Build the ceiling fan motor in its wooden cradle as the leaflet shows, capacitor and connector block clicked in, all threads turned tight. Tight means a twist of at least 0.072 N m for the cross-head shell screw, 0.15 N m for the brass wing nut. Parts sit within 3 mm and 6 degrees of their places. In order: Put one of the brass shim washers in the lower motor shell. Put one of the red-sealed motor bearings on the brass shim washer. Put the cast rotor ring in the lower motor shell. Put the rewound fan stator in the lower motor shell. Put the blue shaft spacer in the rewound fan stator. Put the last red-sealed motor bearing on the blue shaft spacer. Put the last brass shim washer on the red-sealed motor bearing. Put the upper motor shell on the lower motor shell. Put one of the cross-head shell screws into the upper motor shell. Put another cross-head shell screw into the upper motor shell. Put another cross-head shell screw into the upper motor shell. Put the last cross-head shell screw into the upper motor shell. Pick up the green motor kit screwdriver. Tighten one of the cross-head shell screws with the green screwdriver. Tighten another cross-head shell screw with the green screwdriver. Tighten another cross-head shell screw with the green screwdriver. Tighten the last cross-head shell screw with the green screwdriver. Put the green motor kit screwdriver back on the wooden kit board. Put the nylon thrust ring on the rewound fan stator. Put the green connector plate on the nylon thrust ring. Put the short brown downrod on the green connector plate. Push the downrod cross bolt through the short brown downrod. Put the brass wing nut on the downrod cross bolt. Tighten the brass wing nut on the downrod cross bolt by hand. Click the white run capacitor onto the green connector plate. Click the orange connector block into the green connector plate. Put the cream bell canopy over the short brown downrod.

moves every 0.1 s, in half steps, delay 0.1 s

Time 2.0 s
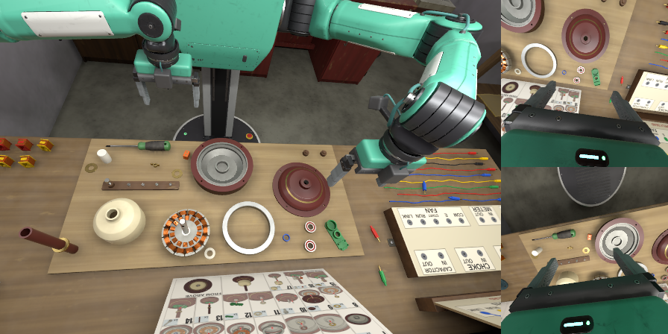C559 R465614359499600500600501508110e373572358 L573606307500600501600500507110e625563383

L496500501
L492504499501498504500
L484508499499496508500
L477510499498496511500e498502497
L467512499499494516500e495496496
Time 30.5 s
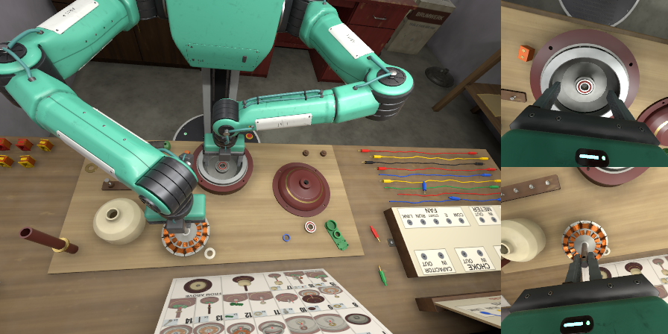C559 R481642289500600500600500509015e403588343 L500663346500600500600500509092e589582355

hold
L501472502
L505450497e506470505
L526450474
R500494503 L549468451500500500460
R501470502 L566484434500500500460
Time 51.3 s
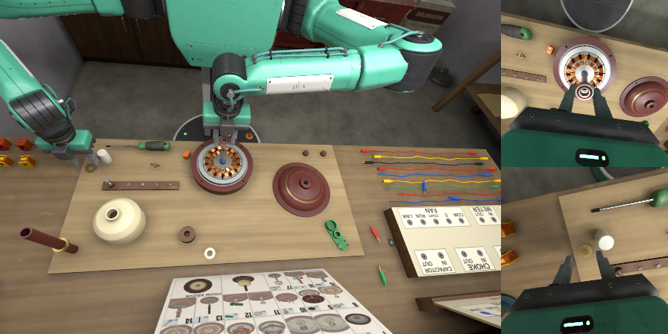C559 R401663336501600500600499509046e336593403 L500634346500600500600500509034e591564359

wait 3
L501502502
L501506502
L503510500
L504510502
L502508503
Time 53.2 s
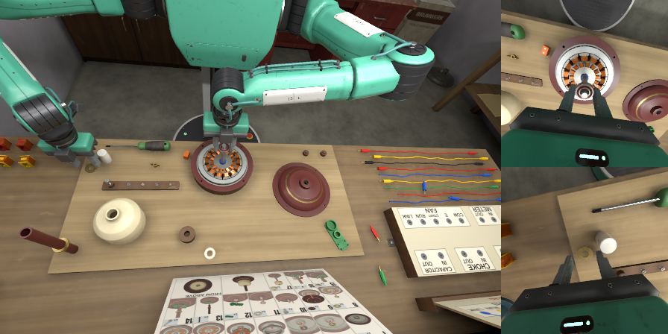C559 R401668336501600500600499509046e337595403 L500645346500600500600500509034e591572357

R504510502 L502554503
L502538503
L501522502
L501514502
L501508502
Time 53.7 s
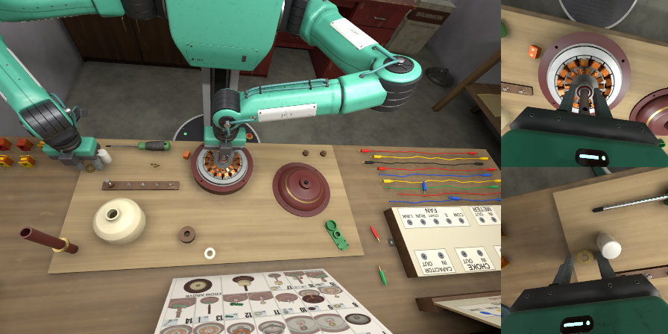C559 R401670336500600500600500509046e337595402 L500657346500600500600500509034e589577356

hold
hold
R502500503500500500482 L501498502500500500510
L501498502500500500509
hold
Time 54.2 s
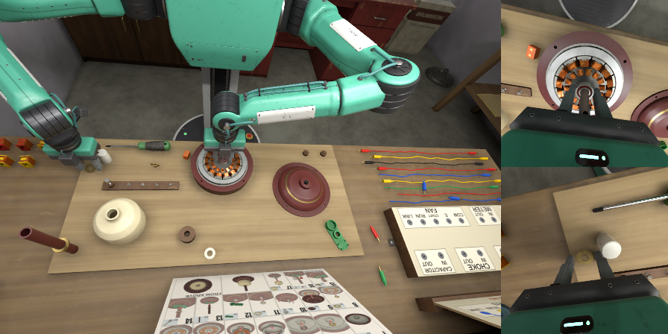C559 R401670336500600500600500509033e337595402 L500657346500600500600500509044e589577356

hold
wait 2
R510476498 L502462503
R526454492 L502426503
R556442482 L502400503e506446513
R583448478 L507398503e506442515
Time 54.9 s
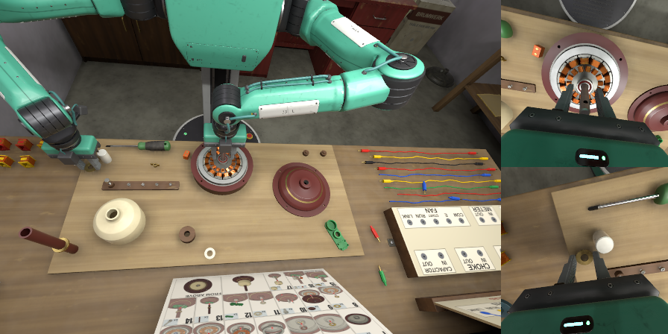C559 R405665335500600500600500509033e339594398 L500647346500600500600500509043e591570358

R599452477 L524406495
R602458482e549492417 L549426493500500500511
R607458488e553490419 L578458489
R606460494e557486421 L599490484
R606462498e563488423 L607516481
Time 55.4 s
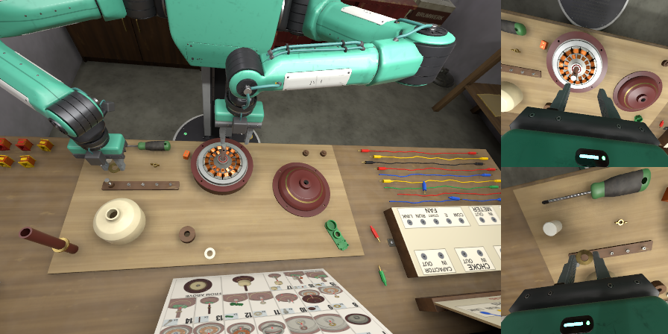C559 R431653330500600500600500509033e352592376 L513629343500600499600500509054e605563367

R606462501 L604528481500498500500
R605462507 L599534481
R604464512 L599542484
R606464515 L601546483e562530549
R604466519 L598546482e553526548
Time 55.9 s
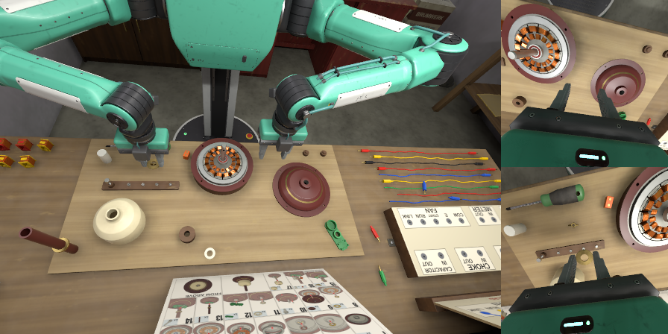C559 R459643331500600500600500509033e372588357 L540638338500600500600500510054e625572380

R602466523 L594548485e547530545
R601468529 L592550484499498498500e544534545
R600470535 L580546485e533528536
R598472538 L565540488e520522525
R584478539 L540530494
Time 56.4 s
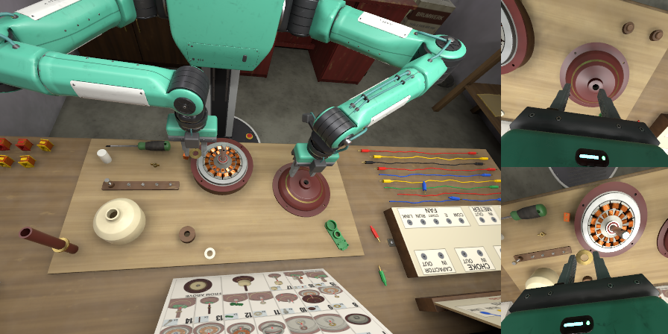C559 R487635339499600499600501509033e397583345 L564651333500600500599500511054e636579392

R565486537 L518518497
R541496527 L503508500
R522502517 L498502501
R507504507
R501502504
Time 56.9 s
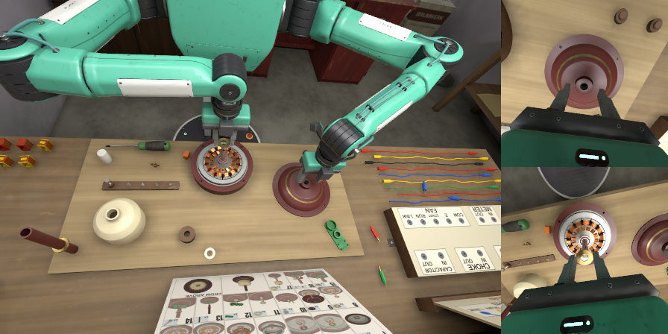C559 R501633346500600499600500509033e408583342 L568655332500600500599500511054e637580393

hold
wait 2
R498498501
hold
R494498502 L496496501
L494496502
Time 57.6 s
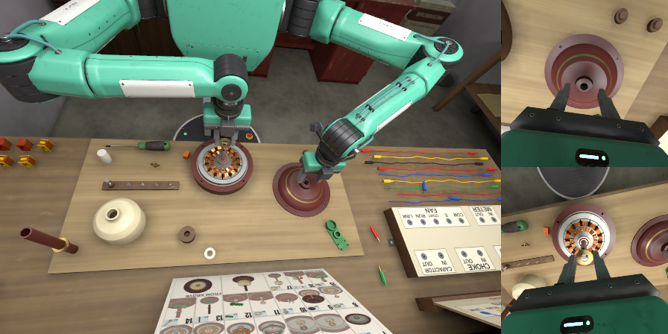C559 R501633346500600500600500509033e407583342 L568655332500600500599500511054e637580393

R496500501
hold
L498498501
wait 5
R498504504
R498510504
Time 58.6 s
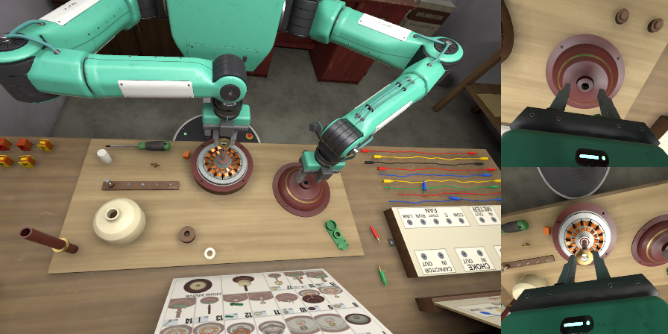C559 R501634346500600499600500509033e407583342 L568655332500600500599500511054e637580393

R498510501502502499500
R498510501
R498508501
R498508504
R498508504
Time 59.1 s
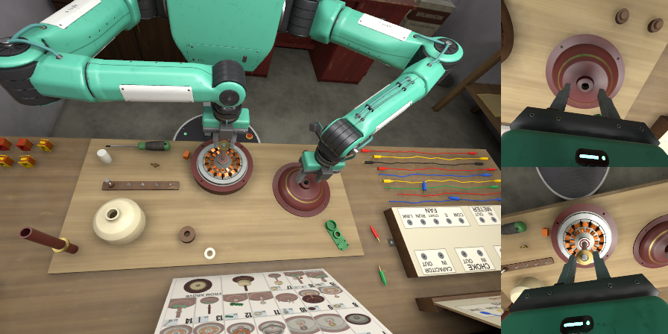C559 R501637346500600500600500508033e407585342 L568655332500600500599500511054e637580393

R498506501
hold
hold
R497504502 L498502501
R497530502 L500516503
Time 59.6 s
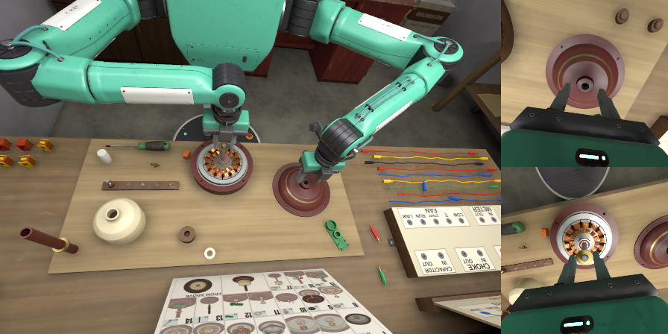C559 R501638346500600500600500508033e407586342 L568655332500600499599500511054e637580393

R498558501 L500528503502502499500
R498564501e500530500 L498528501
R498558501 L500520500
R498540501 L500508503
R498524504 L500502503
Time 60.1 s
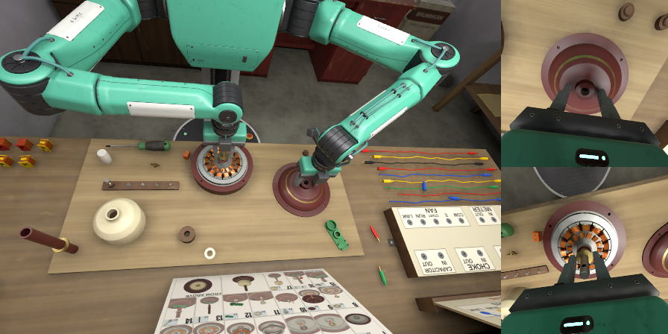C559 R501652346500600501600500508033e407593342 L568662332501600500600499510054e636583392

R498510501
R498502501
hold
R498498501499500498510 L497498502500500500474
R498498501499500498509
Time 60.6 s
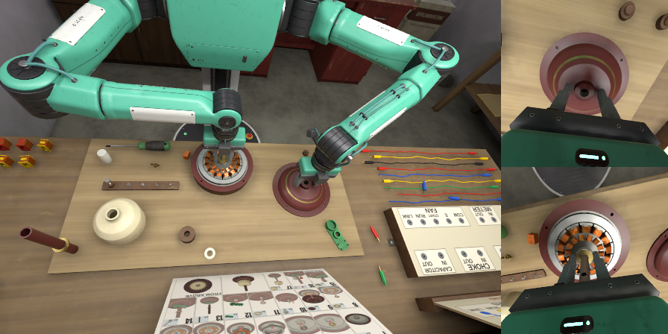C559 R501655346500600500600500508034e407594342 L568662332501600500600499510054e636583392

hold
L498496501
hold
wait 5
R497462502
R497422502 L498490501
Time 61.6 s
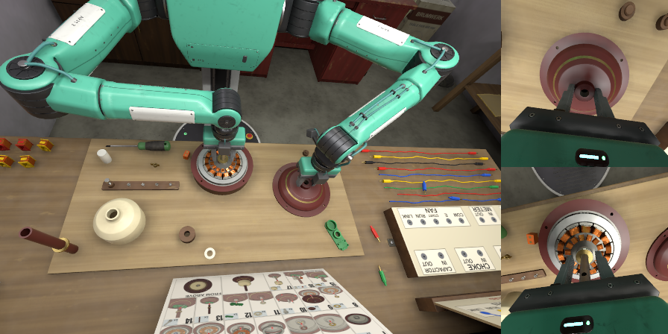C559 R501652346501600500600499508042e407593342 L568662332501600501600499510039e636583392

R498398504500498500500 L492462503
R494390502500494500500 L483430507e496472498
R475398493500484500500 L464410511e488458489
R452418485500472500478 L443410513500502500500
R424462473500466500500 L427418515
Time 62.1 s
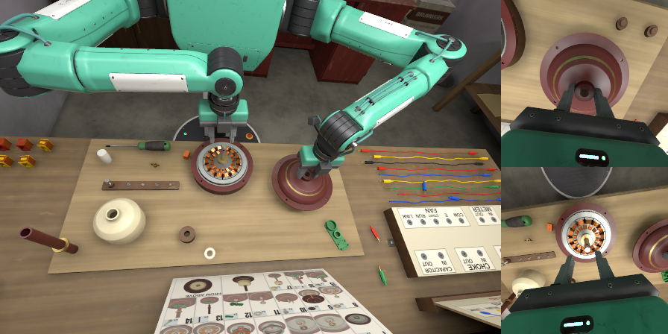C559 R496626344501600500598499520041e402579344 L561645334500600500600500509039e634576390

R406508464500466500500 L420426515
R405542462500466500500 L415432518
R411560467498466501500 L412436521e450460457
R418570470498466501500 L409442520e443460454
R423576471498466501500 L405448521e437464452
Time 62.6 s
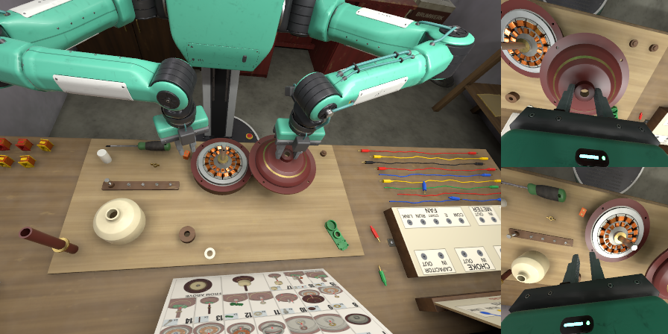C559 R472636334501600500587499550020e380588352 L539628338501600500600499509039e622566379

R426582471500466503500 L403454522e432466452
R433582474498466501500 L405460521e429470455
R443578479500468500500 L400468522e421474453
R455568485500474500500 L400480522500502500500e419482454
R474548491498482501500 L406500520e418490457
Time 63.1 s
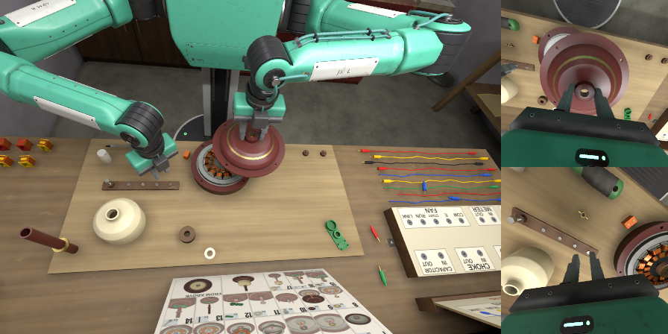C559 R457656327501600501570499572020e369596360 L515620343501600500600499509039e606559369

R490530497498490501500 L418520519e427502463
R500512500 L450540513e454516473
R501502502500498500500 L483552504e483526483
L501542502e498526490
L504524502e501516494
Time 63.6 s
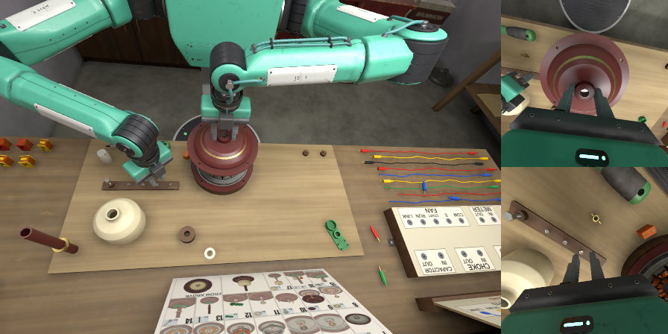C559 R454662326501600500564499577020e367599361 L500630346501600500600499508039e590561360

L502510503e500510497
Le499506498
hold
L501496502
hold
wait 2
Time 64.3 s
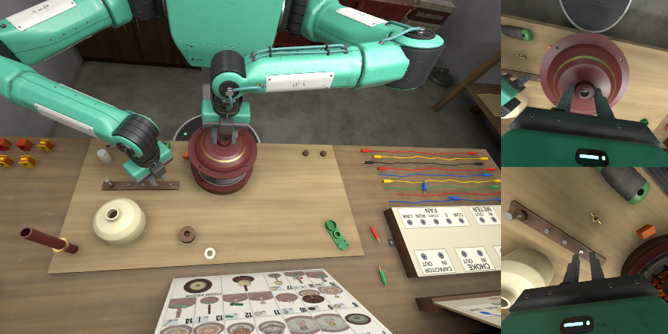C559 R454662326501600500564499577020e367599361 L500632346501600500600499508039e590562359

hold
R504498502 L502496503
R505498504 L505498504
hold
L502496503
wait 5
L501498502498500501500
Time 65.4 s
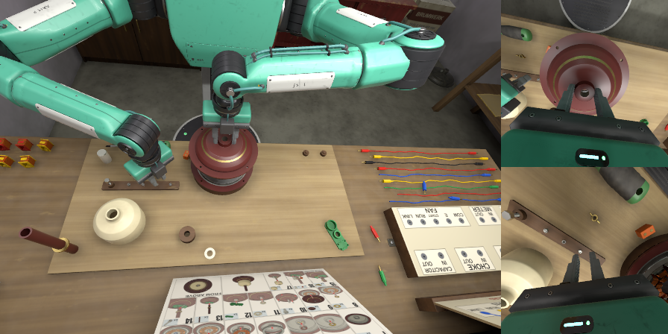C559 R455662326501600500564499577020e368599361 L500632346501600500600499508039e591562360

L500504503
L500506503498502501500
L501508502
L501506502497500500500
L502506503
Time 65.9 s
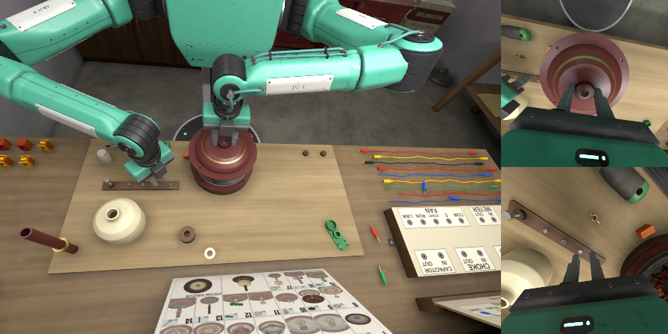C559 R455662326501600500564499577020e368599361 L500635346500600499600500508039e591564359

L502506503
L501504502
L501500502
hold
hold
L501516502e500508497
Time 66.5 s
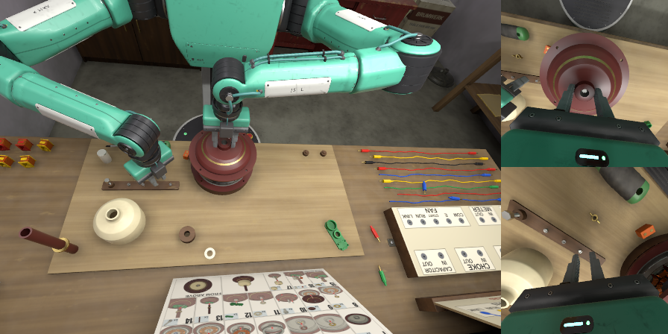C559 R455662326501600500564499577020e368599361 L500637346500600499600500508039e591565359

L501536502e498518494
L501548502e497524492
L501548502
L501540502
L502528503
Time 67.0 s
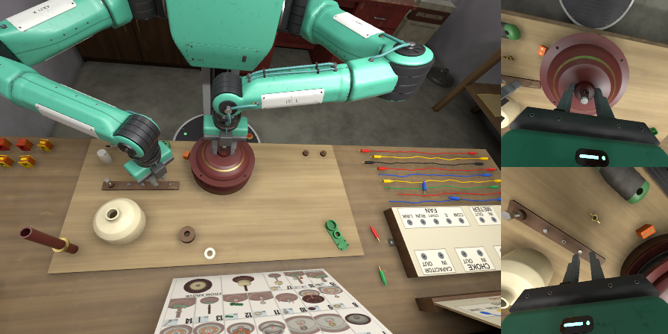C559 R455662326501600500564499577020e368599361 L500648346500600499600500508039e590570357

L502518503
L501510502
hold
L501500502500500500510
L501500504500500500507
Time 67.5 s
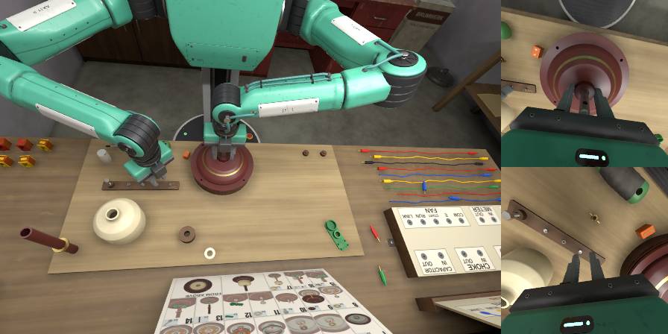C559 R455662326501600500564499577020e368599361 L500652346500600499600500508043e589573357

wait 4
L501498502
hold
hold
R522494504 L501464502
R542490504 L501430502
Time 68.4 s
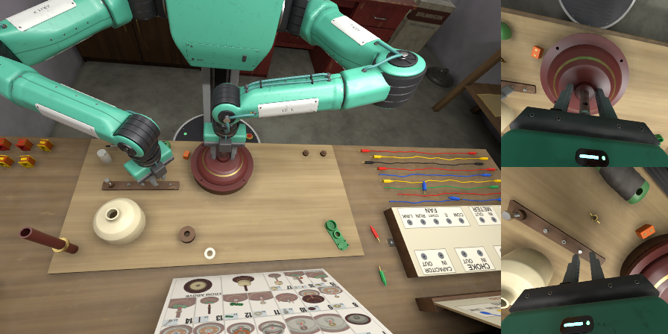C559 R455662326501600500564499577020e369599360 L500652346501600499600499508046e590571357

R541494506 L502412503500500503500e513454515
R523502505 L507412507499500508500e525458522
R510504503 L526414513498500518500e565476537
L549422521498500528510e605498555
L566432527499500533500e623512570
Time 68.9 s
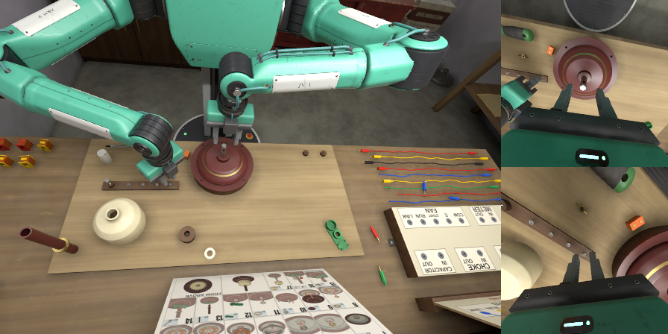C559 R462662327501600500564499577020e373600357 L504630347491600498599509508047e603563366

R504498502 L572436530498500536500e626522585
L572440530498500536500
L574440531497500534500
L574442531499500533500
L577446533500500534500
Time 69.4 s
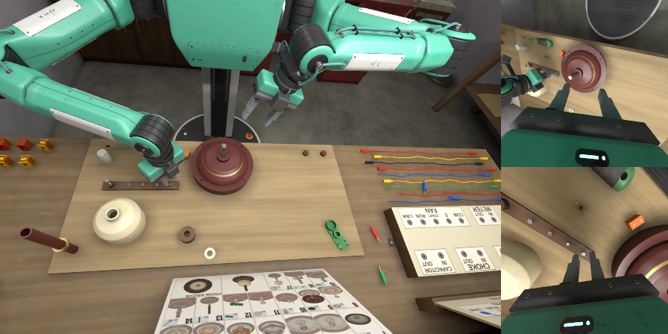C559 R462662327501600500564499577020e373600357 L523613355459591495591541507056e635571393

L579450532498500536500
L581456531497500534500
L574472529498500528500e550538619
L556490524499502523500e530524594
L533504516500502517500
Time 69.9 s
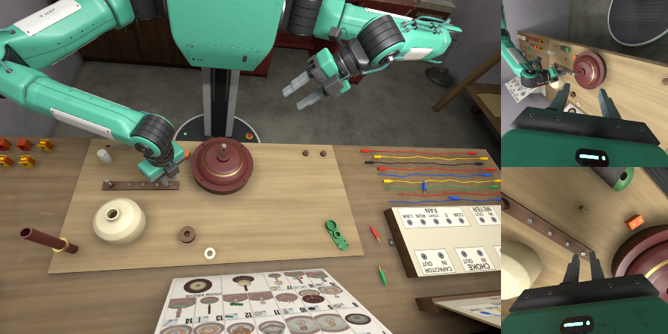C559 R463662327500600500564500577020e373600357 L544602363434575493575566506056e651582425

L515512507500500510500
hold
L498502501
L497500502
hold
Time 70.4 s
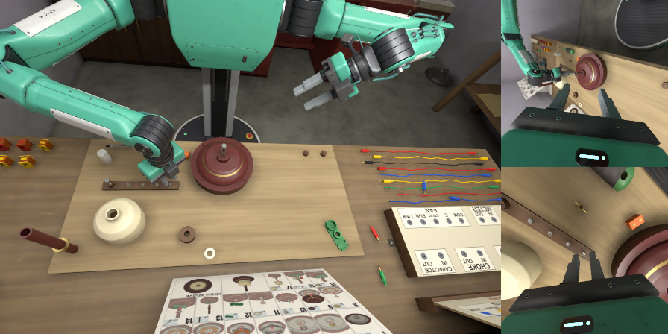C559 R462662327500600500564500577020e374600357 L547604364429570493570571506056e652584430

hold
hold
L496498501
R496498501
hold
hold
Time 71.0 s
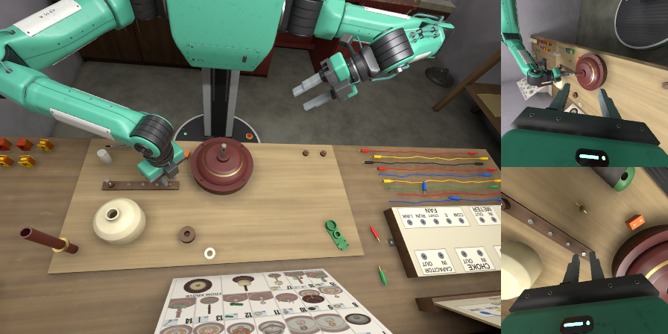C559 R462662327500600500564500577020e373600357 L547604364429571493570571506056e652584430

hold
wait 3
R498514501e502498499
R498530501e506508498
R498528501
R498518501
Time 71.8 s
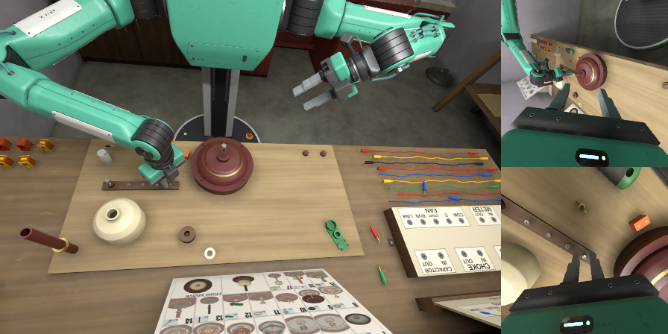C559 R462667327500600500564500577020e374601357 L547604364429571493570571506056e652583430

R498508501
R500504503
hold
hold
R498498501498500501480
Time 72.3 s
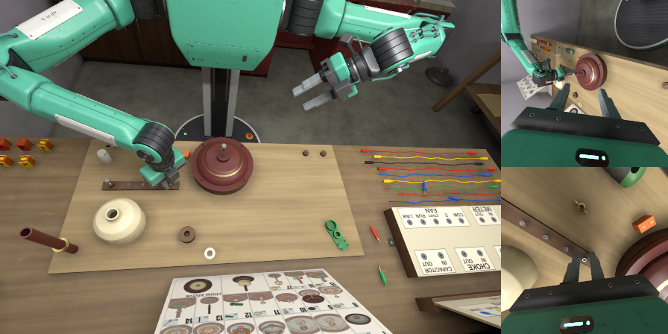C559 R462668327500600500564499577020e374602357 L547604364429571493570571506056e652583430

hold
hold
hold
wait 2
R502472506
R508448514
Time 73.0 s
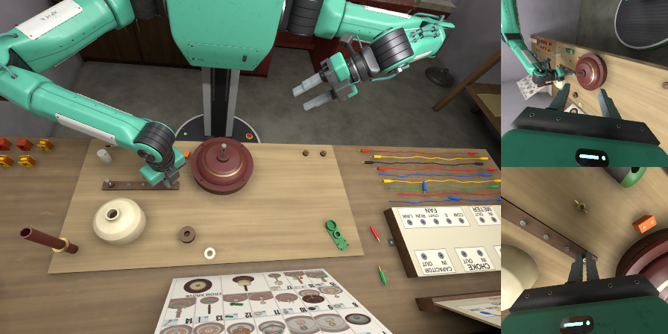C559 R462668327500600500564500577008e374601357 L547604364429571493570571506056e652583430

R520444539
R536454565
R547466580
R549476583502500499500
R551484586
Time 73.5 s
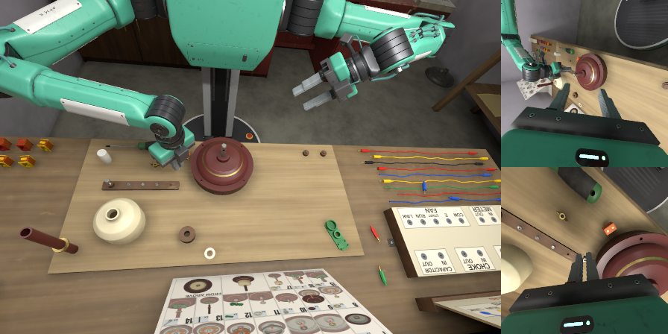C559 R470656341500600499564501577008e379598354 L547604364429571493570571506056e652583430

R549490583
R542496573
R532502559e536502482
R519508538
R508510519
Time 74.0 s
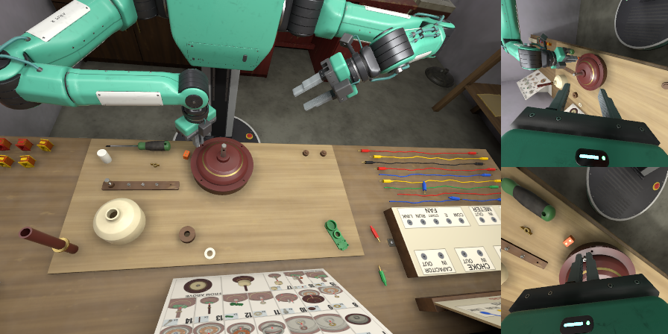C559 R481655360500600500564500577008e389598348 L547604364429571493570571506056e652584430

R502508506
R500502503
hold
hold
hold
hold
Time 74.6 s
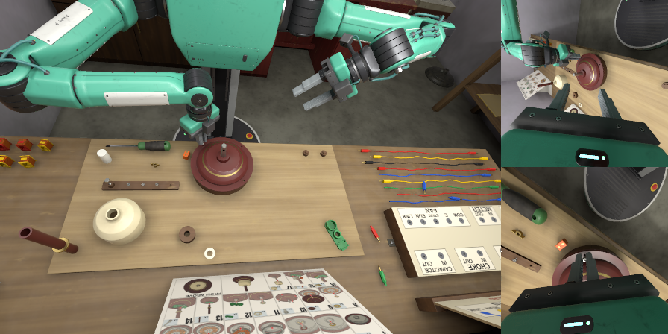C559 R482656361500600500564500577008e390599348 L547604364429571493570571506056e652584430

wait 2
R498502501
R498506501
R498510501
R498510501
R498508501
R500506503
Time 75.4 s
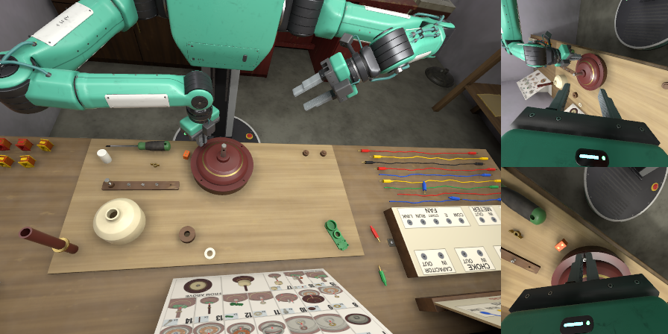C559 R482658361500600500564500577008e390601348 L547604364429571493570571506056e652584430

R500506503
R498504501
hold
R498498501
hold
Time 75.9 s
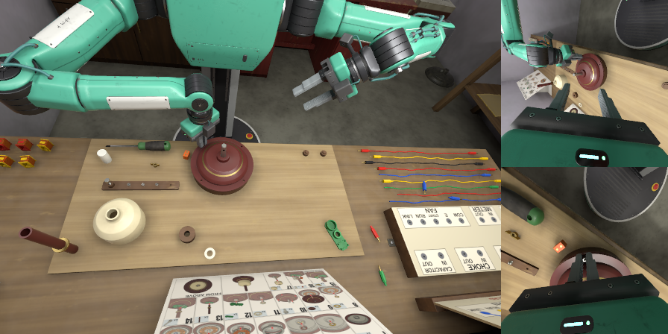C559 R482660361500600500564500577008e390601348 L547604364429571493570571506056e652584430

hold
hold
hold
hold
R498498501500500500510
R498498501500500500508
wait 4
R496472498
R489450488
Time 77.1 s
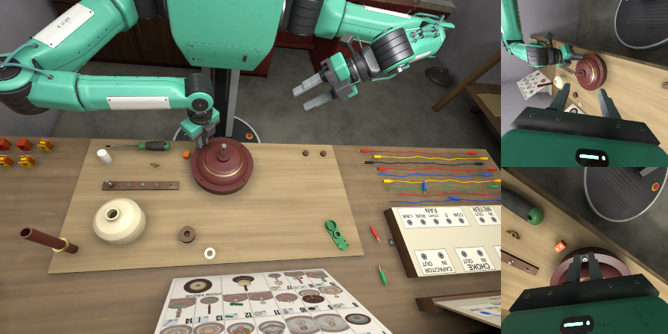C559 R482659361500600500564500577016e390600348 L547604364429571493570571506056e652584430

R465460461
R441482434499500498504
R426500420
R425512418498500501500
R426518415
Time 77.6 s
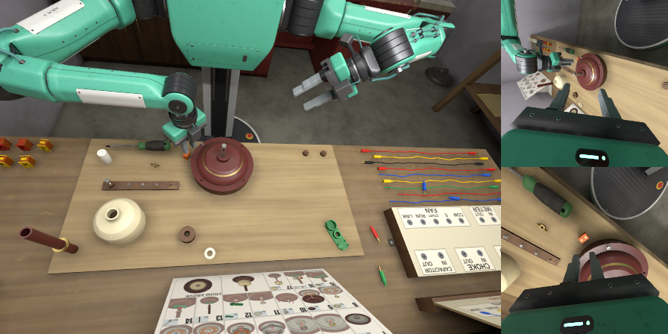C559 R470653346501600500564500577020e375597356 L547604364429571493570571506056e652584430

R430522418
R439526428
R448526441
R466522463
R483518483
